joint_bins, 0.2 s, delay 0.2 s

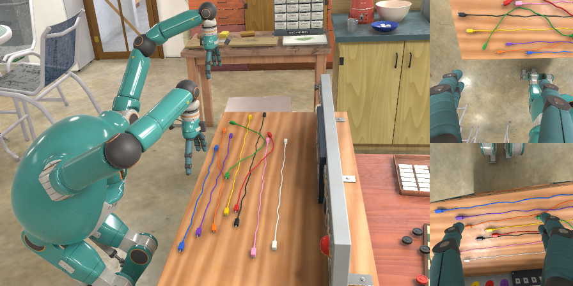R joints 149 50 -81 93 120 -97 -13, 465 -24 990, 0 0 -100, 0 100 0, 126, tips 0 -75 146, 12 74 147, -12 74 147. L joints 39 141 1 70 -45 110 -92, 405 480 1115, 0 0 -100, 0 -100 0, 126, tips 0 75 145, 12 -74 147, -12 -74 147. Torso joints 299. Base. Camera 896 -1213 1717, -26 84 -47, 97 25 -8

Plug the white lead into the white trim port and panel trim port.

128 128 128 128 128 128 128 255 128 128 128 128 128 128 128 128 128 129 128 127 128 128 128 128 255 128 128 128 128 128 128 128 128 128 128 143 154 128
